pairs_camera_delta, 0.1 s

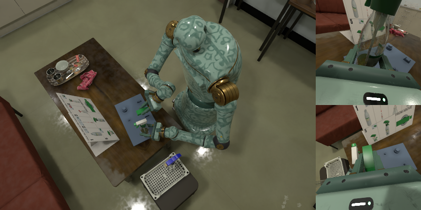R -92 34 1195, -69 56 47, -38 -82 43, 26. L -99 163 1331, -95 -8 29, 20 -88 44, 56. Base. Camera 1866, -4 -45 -89

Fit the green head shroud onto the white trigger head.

R: position x=+5 y=+9 z=-5 rotation rx=-0.2 ry=-0.2 rz=+0.1 grip=-26 | L: position x=+0 y=+0 z=+0 grip=-9 | base forward=+0 left=+0 turn_left=+0.0
